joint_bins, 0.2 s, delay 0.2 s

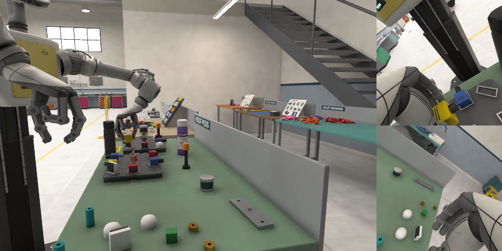R joints 36 87 -42 122 67 -49 32, 594 -393 259, 1 1 -100, 94 34 1, 28, tips 15 29 134, 25 73 136, 7 72 135, -11 43 71. L joints 57 59 -65 123 111 -77 -77, 429 160 149, 1 -1 -100, 83 56 0, 29, tips 15 -26 134, 25 -71 135, 6 -71 135, -11 -46 60. Torso joints 764. Base. Camera 982 -786 349, -27 95 -15, 96 27 -1

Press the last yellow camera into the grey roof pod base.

128 128 128 128 128 128 128 69 128 128 128 128 128 128 128 128 128 128 128 128 117 137 125 126 122 125 106 34 128 128 128 128 128 128 128 128 128 128 128 128 128 128 128 128
